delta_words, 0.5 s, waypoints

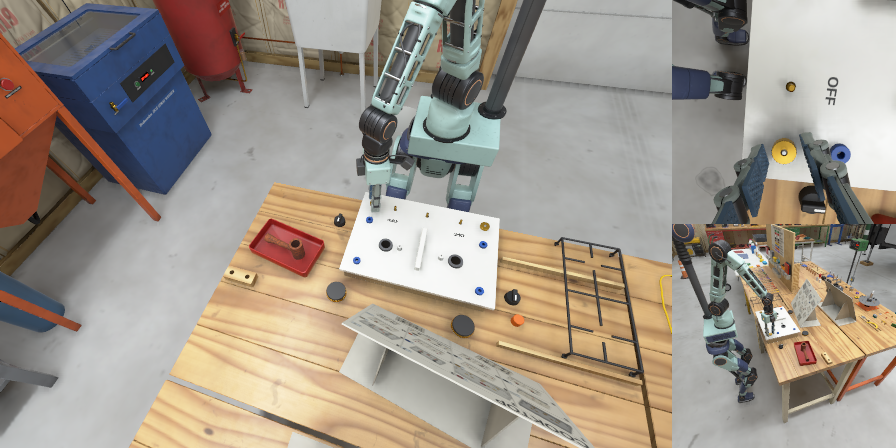R 65 773 610, 0 100 0, 6 0 -100, 38. Base. Camera 1717, -5 82 56, 100 6 0

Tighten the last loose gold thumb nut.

R right 0 ccw 16 close 26 B500500500
